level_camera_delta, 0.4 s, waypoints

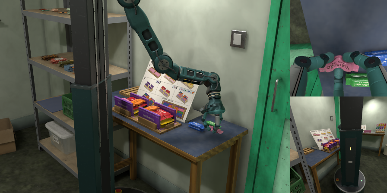R 343 680 1397, 1 100 0, -15 0 99, 21, tips 0 -19 152, 16 9 152, -17 10 152. Base. Camera 730, 0 34 94, 100 -1 0

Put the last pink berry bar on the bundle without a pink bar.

R388449564513497485498t500501500i499500500m501499500 B500500500
